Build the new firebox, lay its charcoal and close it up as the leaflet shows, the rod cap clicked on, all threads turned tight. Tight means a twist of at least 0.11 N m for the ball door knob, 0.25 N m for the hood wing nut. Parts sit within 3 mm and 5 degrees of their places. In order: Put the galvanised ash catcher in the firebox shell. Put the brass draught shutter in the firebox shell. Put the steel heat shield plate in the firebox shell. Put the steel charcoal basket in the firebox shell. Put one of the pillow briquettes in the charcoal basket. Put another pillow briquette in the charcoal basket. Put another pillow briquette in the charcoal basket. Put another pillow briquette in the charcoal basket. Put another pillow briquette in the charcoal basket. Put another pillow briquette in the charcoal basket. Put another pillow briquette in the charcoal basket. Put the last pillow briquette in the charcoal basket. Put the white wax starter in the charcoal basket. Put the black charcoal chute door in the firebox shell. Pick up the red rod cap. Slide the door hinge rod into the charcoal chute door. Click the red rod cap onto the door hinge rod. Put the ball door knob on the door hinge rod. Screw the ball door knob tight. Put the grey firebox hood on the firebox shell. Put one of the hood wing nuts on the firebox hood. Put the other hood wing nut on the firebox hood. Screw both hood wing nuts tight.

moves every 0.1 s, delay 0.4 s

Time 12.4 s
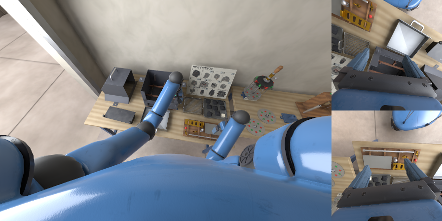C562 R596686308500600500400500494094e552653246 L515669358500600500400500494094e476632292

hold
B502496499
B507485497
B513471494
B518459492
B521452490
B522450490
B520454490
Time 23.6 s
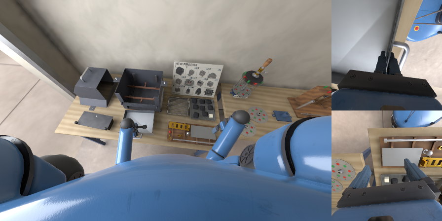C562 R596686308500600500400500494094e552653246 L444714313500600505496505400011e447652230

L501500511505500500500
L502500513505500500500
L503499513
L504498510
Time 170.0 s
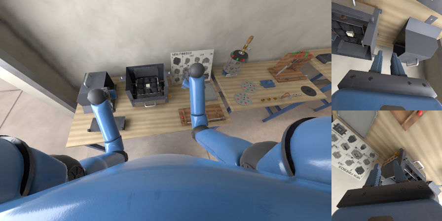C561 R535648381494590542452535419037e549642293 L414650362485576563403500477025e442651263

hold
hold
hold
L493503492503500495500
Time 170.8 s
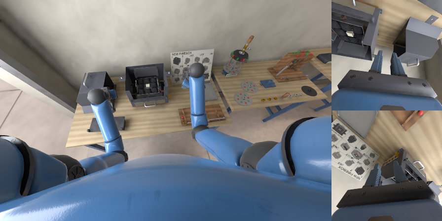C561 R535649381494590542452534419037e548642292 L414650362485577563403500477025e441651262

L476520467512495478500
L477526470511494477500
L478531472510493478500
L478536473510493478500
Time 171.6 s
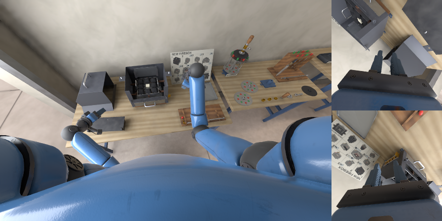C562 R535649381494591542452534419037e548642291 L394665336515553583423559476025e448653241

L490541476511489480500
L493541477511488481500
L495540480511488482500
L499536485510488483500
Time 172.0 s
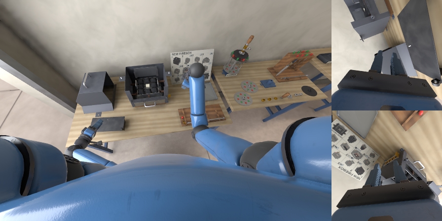C561 R535649381494591542452534419037e548642292 L386684325519533593450585481025e449653242

L501531490508488485500
L502524498505491489500
L501516505503494493500
L501508505501497496500
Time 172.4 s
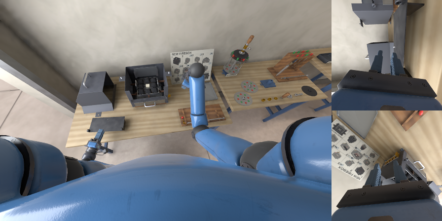C561 R535649381494591542452534419037e548642292 L382702315509511599481598491025e443653243

L501503502
hold
hold
hold
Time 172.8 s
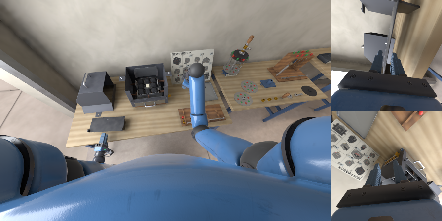C561 R535649381494591542452534419037e548642292 L383712313496500600499600500025e437652244

hold
L499499510
L499499520501500500500
L499499525
L498499525
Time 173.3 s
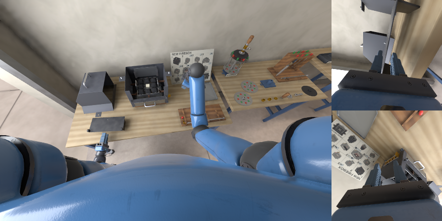C561 R535649381494591542452534419037e548642292 L383713314495500600500600500025e437652245

L499500522
L499499517
L500500509
hold
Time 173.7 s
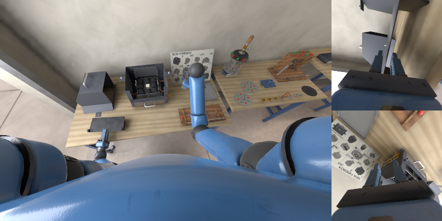C561 R535649381494591542452534419037e548642291 L382713323495499600500600501025e434652247

hold
L500499499500500500474
hold
hold
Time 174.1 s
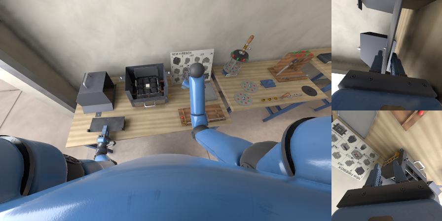C562 R535649381494591542452534419037e548642291 L382713329495500600500600500025e431651249

hold
hold
hold
hold
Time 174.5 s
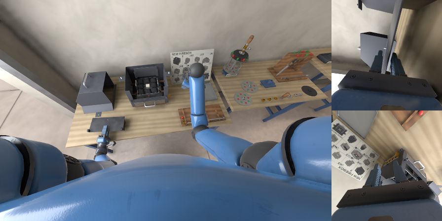C561 R535649381494591542452534419037e548642292 L382713329495500600500600500025e432651249

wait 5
R487496501499500503489 L500485500
R471492503498500506500 L500470500
R458487503497500509500 L500458499
R449484502496500512500 L501449500505502500500
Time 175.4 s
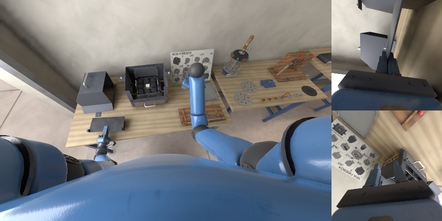C562 R535649381494591542452534419037e548642291 L382713328495500600500600500007e432651249

R445482501495500513500 L506445504511507498500
R443480500494500513500 L510443509517512496500
R442480499492499512500 L516445514520514495500
R442479498490499511500 L520446519520514494500
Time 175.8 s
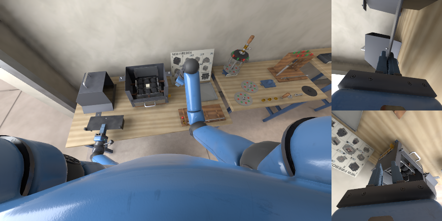C562 R520645382484591539449526418026e545639295 L383701328496502600501600498008e443653244

R444477496489500511500 L524449521519514494500
R445475494489500511500 L526450522519513495500
R446474493488500510500 L527450522519513495500
R447472492486501509500 L526450521518513494500
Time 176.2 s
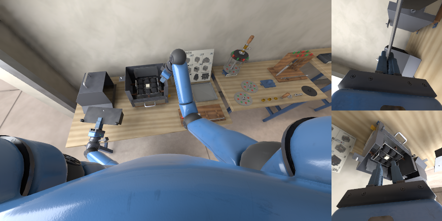C562 R494636382467590528446507416026e536632303 L388677333513479597510597520008e444653244

R448470490484501508500 L525451521518513494500
R449469489484501507500 L524451521519514494500
R450467487483502506500 L523450520519514494500
R452466485481502506500 L522451518518513494500
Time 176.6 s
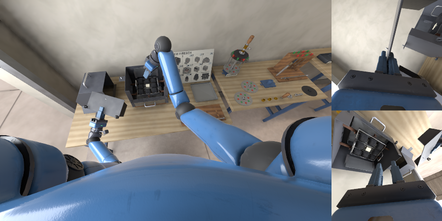C562 R469625380454588512447483417026e526620312 L400656343529453583525588541008e440652247

R455469484481503505500 L519459514515511495500
R460476483483503503500 L514469509511508496500
R469487485488502502500 L507482504506504498500
R479498488493501502500 L502492501503501499500
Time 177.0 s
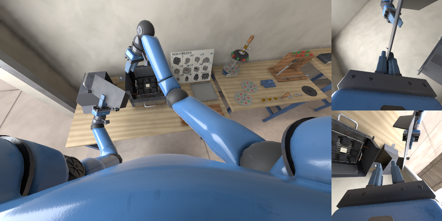C562 R446612375446583490447457427026e515603319 L410636353539430560543571555008e435651256

R490501493 L501496499
R498500498
L501496499501500499500
hold
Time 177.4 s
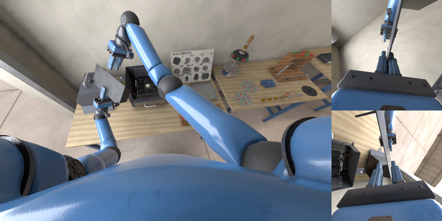C562 R430604369442577473447439440026e506587321 L415626356542422546552562558008e432649264

R501499499 L501496499502500499500
hold
R498503498499500501500
R496509497497500502500
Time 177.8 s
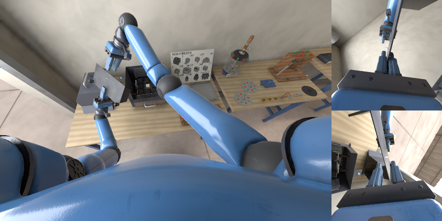C562 R428604368441576473448438441026e505586321 L415626356541421546552562559008e432649265

R495513496497500503500
R494513497497500503500
R493511496497500502500
R493509495
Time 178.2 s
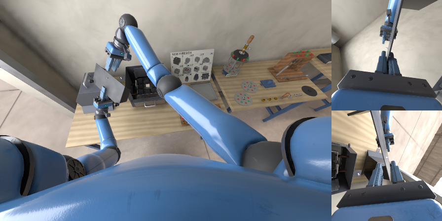C562 R427606368440575472448437442026e505586321 L415626356541421546552561559008e432649265

R493509494
R493508494
R495505496
hold
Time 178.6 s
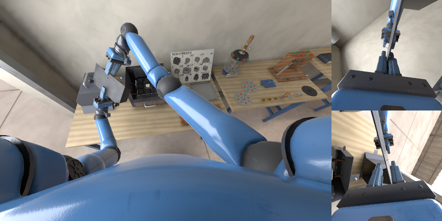C562 R424611366438572468451433445026e505587321 L415626356541421546552561559008e432649265

R501499499
R501499499500500501474
hold
hold
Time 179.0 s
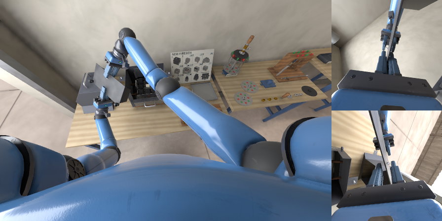C562 R421615365438572468451433445026e504587320 L415626356541421546552561559008e432649265

hold
hold
hold
hold
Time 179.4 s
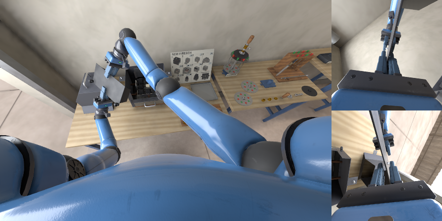C562 R421615365437571468451432445012e504588320 L415626356541421546552561559008e432649265

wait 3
R501498497
R501498496
R501498497500500500500
hold
hold
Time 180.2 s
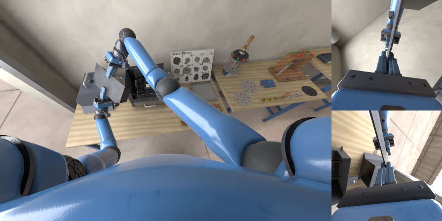C562 R421615365437571468451433445003e504588320 L415626356541421546552561559008e432649265

L500499499500500500517
hold
hold
L501497499
hold
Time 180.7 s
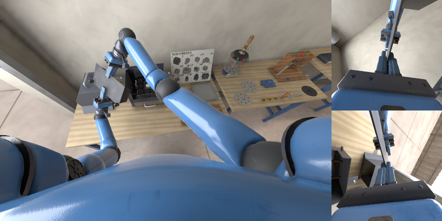C562 R421615365438572469451433444003e504589319 L415626356541421545552561559008e432649265

hold
hold
hold
hold
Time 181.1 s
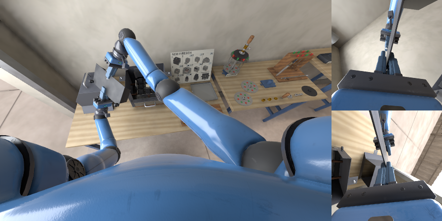C562 R421616365438572469450434444003e504589319 L414626356542421546552562559018e432648265

hold
hold
L502499498
hold
hold
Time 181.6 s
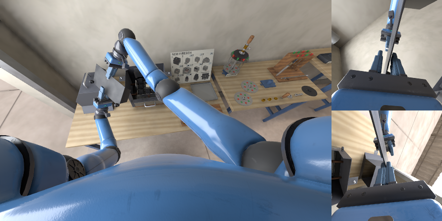C562 R421615365438572469450434444003e504589319 L415626356541421545553561559025e432649265

L496508493
L491518487
R501495499 L488523485
R502495499 L488522485
R505497498500499500500 L490514488
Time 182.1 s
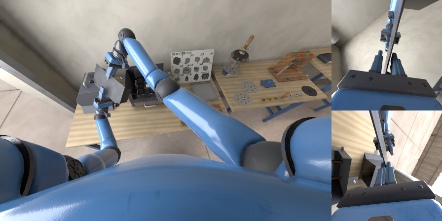C562 R421615365438572469450434444003e504589319 L415626356541421545553561559025e432649265

R509502497502497499500 L495504493
R511513493505493499500 L499489497
R512526489508490497500 L502477499
R515538485512486496500 L502474499
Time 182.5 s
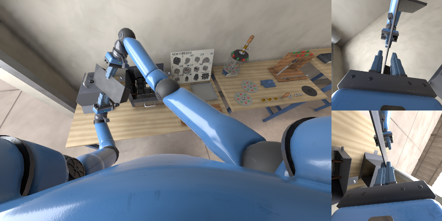C562 R421615365438572469450434444003e504589319 L410635351541421545552561559025e430648265

R520545484514483495500 L502478498
R525546487514482495500 L501487498
R528542490515482496500
R533539494515482496500
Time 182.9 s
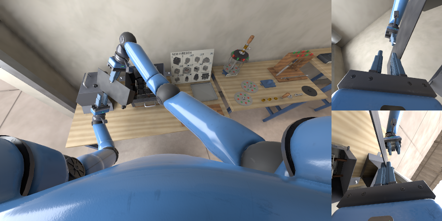C562 R425622362445578470453442434003e504595317 L408632349541421546552562559025e430649263

R538536496514482496500
R544531501514482496500
R547527505514482496500
R547522511513483497500
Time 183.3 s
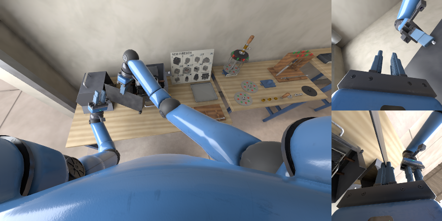C562 R435644357459588477472464411003e508611309 L409626349541421545553561559025e432649262

R542517517511486498500
R529512520508491498500
R515507519505496499500
R506502512502499500500
